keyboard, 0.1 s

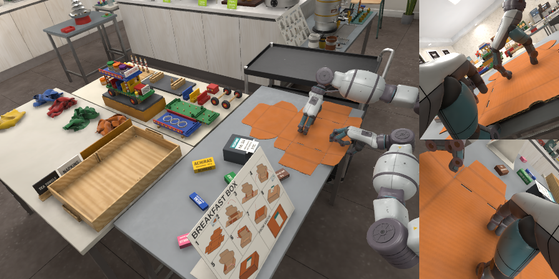R 398 936 1159, -9 99 6, -63 -1 -78, 70, tips 21 16 153, 29 106 154, 6 105 154. L 487 927 987, -51 81 29, 71 58 -40, 41, tips 22 -16 145, 22 -99 147, 9 -54 93. Base. Camera 959, -7 64 77, 99 11 0

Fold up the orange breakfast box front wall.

R> z3 L> a10 r10 w7 k1 l1 x2
